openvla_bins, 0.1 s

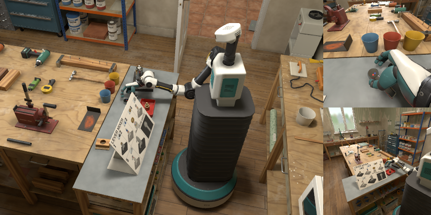R -252 -73 2243, -34 92 18, -86 -38 34, 53, tips 15 13 124, 24 81 125, 6 81 125, -10 40 67, -22 39 60. Base. Camera 1607, 2 -70 -72

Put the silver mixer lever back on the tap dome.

127 133 132 128 129 129 80 128 131 128 128 125 128 128 125 128 128 128 128 128 128 128 128 128 128
